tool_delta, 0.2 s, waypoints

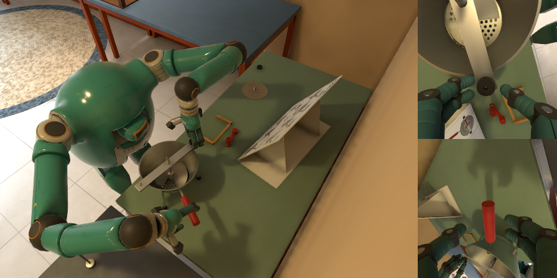R -87 792 341, 37 80 48, -74 56 -37, 57, tips 0 -41 146, 12 33 147, -12 33 147. L -77 794 635, 1 100 -1, -46 1 89, 37, tips 0 28 146, 12 -26 146, -12 -27 147. Base. Camera 967, -2 78 62, 100 2 0

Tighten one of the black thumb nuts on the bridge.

R500501500500500500488t500506499i500493499m500493499 L500500501500500474499t500499499m500500500 B500500500
